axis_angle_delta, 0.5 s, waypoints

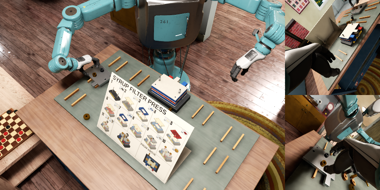R 386 -462 93, -17 22 -96, -59 76 28, 50, tips 15 14 124, 24 80 126, 6 79 126. L 620 219 210, 0 0 -100, -41 91 0, 34, tips 15 -22 124, 21 -71 125, 4 -71 125. Base. Camera 1297 -248 1012, -61 3 -79, 10 99 -3

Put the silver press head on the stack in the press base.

right position: 0.0 0.1 -4.2; gripper: 5.1; thumb: 0.0 -0.1 0.0; middle: 0.0 0.0 0.0
left position: 0.0 0.0 0.0; gripper: 3.4; thumb: 0.0 0.0 0.0; index: 0.0 0.0 0.0; middle: 0.0 0.0 0.0
